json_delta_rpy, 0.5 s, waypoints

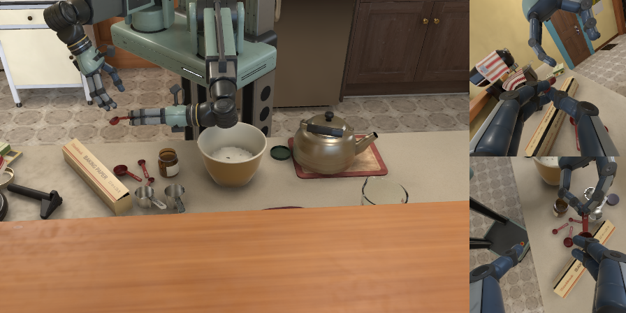R 501 202 213, -24 38 -89, 84 55 0, 77, tips 0 -47 145, 12 46 146, -12 46 146. L 520 305 192, 57 -81 -14, -70 -39 -59, 0, tips 0 6 144, 12 -5 146, -12 -1 145. Camera 1155 1197 895, -60 -51 -61, -65 76 1

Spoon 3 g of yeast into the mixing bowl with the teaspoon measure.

{"right": {"position": {"x": -69.1, "y": 25.6, "z": -62.7}, "rotation": {"roll": 25.2, "pitch": 14.5, "yaw": -0.8}, "grip": 0.62, "thumb": {"thumb_x": 0.0, "thumb_y": -0.8, "thumb_z": -0.1}, "index": {"index_x": 0.0, "index_y": 1.0, "index_z": -0.1}, "middle": {"middle_x": 0.0, "middle_y": 1.0, "middle_z": -0.1}}, "left": {"position": {"x": -34.0, "y": 63.2, "z": 75.5}, "rotation": {"roll": 1.2, "pitch": 0.0, "yaw": 5.7}, "thumb": {"thumb_x": 0.0, "thumb_y": -8.5, "thumb_z": -4.7}, "index": {"index_x": 0.0, "index_y": 8.4, "index_z": -4.1}, "middle": {"middle_x": 0.0, "middle_y": 5.4, "middle_z": -3.0}}}
